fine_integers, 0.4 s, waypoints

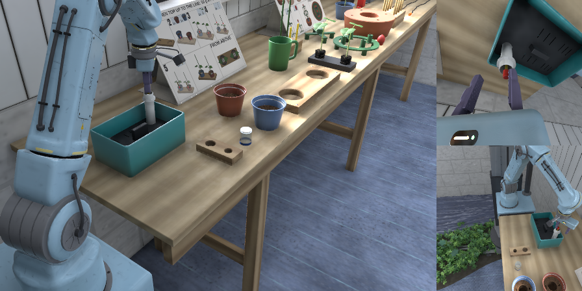R 521 217 158, -1 0 -100, -77 -64 1, 47. Base. Camera -174 -524 626, 68 49 -55, 59 -81 1
52057,21668,15814,28412,-13264,-191,4740,0,0,0

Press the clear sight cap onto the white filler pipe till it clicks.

54200,17041,17814,28538,-13314,-139,4684,1,-25,-1
